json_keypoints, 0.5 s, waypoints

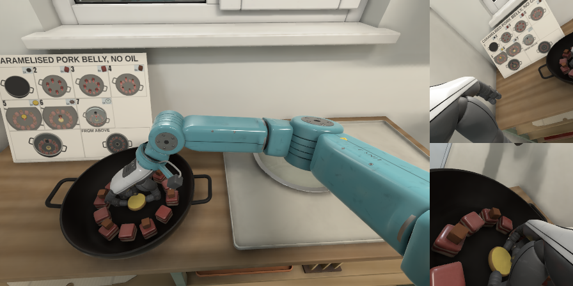R 536 21 5, 0 0 -100, 23 97 0, 24, tips 17 20 106, 17 75 107, 6 44 65. L 410 330 264, 0 0 -100, -100 0 0, 96, tips 15 12 123, 21 -106 124, 4 -106 125. Base. Head -26 42. Camera 218 -36 436, 67 -32 -66, -43 -90 0
{"right": {"points": [536.3, 21.0, 125.4, 530.9, -0.3, 5.3, 541.3, 42.9, 5.4], "thumb": [16.6, 20.0, 106.1], "index": [17.0, 74.5, 107.0], "middle": [6.1, 44.3, 65.4]}, "left": {"points": [410.4, 329.7, 383.7, 352.2, 330.2, 263.8, 468.2, 330.3, 263.7], "thumb": [15.2, 12.0, 123.1], "index": [21.2, -105.7, 124.2], "middle": [4.1, -106.2, 125.3]}, "base": [0.0, 0.0, 0.000], "head": [-0.447, 0.725]}

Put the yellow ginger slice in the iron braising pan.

{"right": {"points": [535.9, 21.1, 120.2, 530.2, -2.2, 0.1, 541.6, 44.9, 0.2], "thumb": [15.0, 16.8, 106.9], "index": [16.9, 77.8, 107.5], "middle": [6.1, 43.8, 65.8]}, "left": {"points": [410.2, 330.3, 383.8, 352.2, 330.2, 263.8, 468.2, 330.3, 263.8]}, "base": [0.2, 0.6, 0.000], "head": [-0.444, 0.726]}
